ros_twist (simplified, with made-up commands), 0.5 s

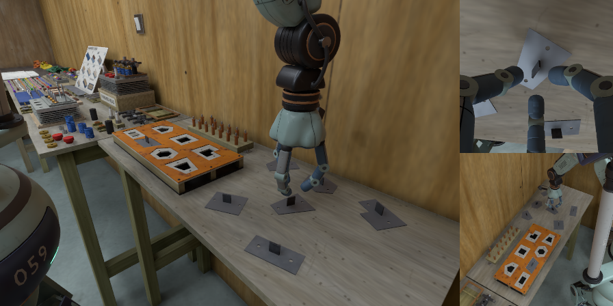R 470 142 21, 0 0 -100, 35 -94 0, 29, tips 0 -23 146, 19 11 146, -19 11 147. Base. Camera 343 -292 289, 2 91 -42, 100 -3 -2

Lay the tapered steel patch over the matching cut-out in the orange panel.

twist: {linear: {x: 0.001, y: -0.001, z: -0.053}, angular: {x: 0.00, y: 0.00, z: -0.02}}
gripper: {position: 0.014}
thumb: {thumb_x: 0.000, thumb_y: 0.010, thumb_z: 0.003}
index: {index_x: -0.007, index_y: -0.004, index_z: 0.004}
middle: {middle_x: 0.008, middle_y: -0.004, middle_z: 0.003}
cmd_vel: {linear: {x: 0.000, y: 0.000}, angular: {z: 0.000}}
